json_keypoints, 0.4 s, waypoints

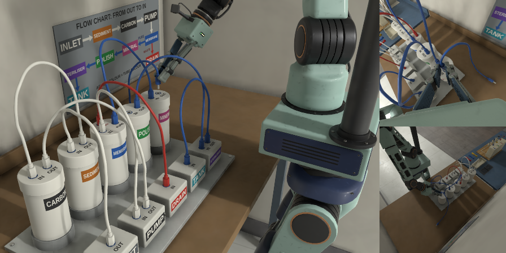R 459 2 236, 33 59 -73, 87 -50 -2, 14. Base. Camera -118 866 626, 43 -77 -48, -87 -49 1
{"arm": {"points": [419.3, -69.1, 324.5, 444.2, 10.6, 236.7, 473.6, -6.4, 236.2]}, "base": [0.0, 0.0, 0.000]}

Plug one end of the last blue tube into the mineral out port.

{"arm": {"points": [420.8, -69.3, 316.6, 451.7, 7.0, 228.6, 469.1, -3.1, 228.3]}, "base": [0.2, -0.4, 0.000]}
